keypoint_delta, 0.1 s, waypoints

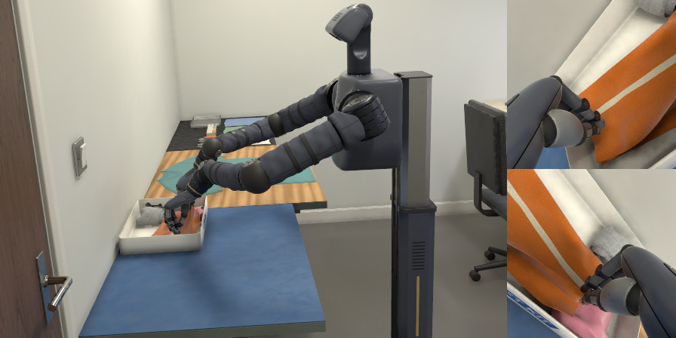R -261 680 2070, 5 99 15, -99 7 -14, 0, tips 14 45 125, 21 56 127, 4 49 125, -12 47 122, -27 49 109. L -284 691 1862, -8 99 -13, 99 6 -12, 0, tips 13 -45 124, 23 -47 125, 4 -50 127, -13 -48 122, -28 -50 109. Base. Camera 748, -1 26 97, 100 6 0

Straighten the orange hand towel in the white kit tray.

R501498501501501498492501497t503524490i499485494m500495497r500500500l500500500 L500499500500499499500499499t502502500i498497501m500500499r500497500l501497500 B500500500
